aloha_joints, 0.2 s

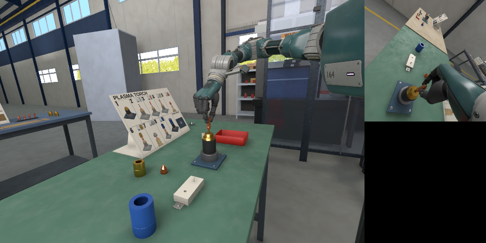R joints 105 61 -115 127 79 -37 12, 441 -83 1027, 4 3 -100, 54 84 5, 2, tips 15 35 124, 16 59 125, 7 44 65, -10 41 58, -22 41 53. Torso joints 758. Base. Camera 395 530 1176, 22 -94 -24, -97 -21 -6
[1.826, 1.064, -2.007, 2.217, 1.386, -0.649, 0.210, 0.02, 0.015, 0.035, 0.124, 0.016, 0.059, 0.125, 0.007, 0.044, 0.065, -0.010, 0.041, 0.058, -0.022, 0.041, 0.053, 0.758, 0.000, 0.000, 0.000]

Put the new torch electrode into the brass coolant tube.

[1.812, 1.062, -2.010, 2.213, 1.370, -0.641, 0.215, 0.00, 0.016, 0.040, 0.122, 0.017, 0.053, 0.123, 0.007, 0.044, 0.065, -0.010, 0.041, 0.058, -0.021, 0.041, 0.053, 0.758, 0.000, 0.000, 0.000]
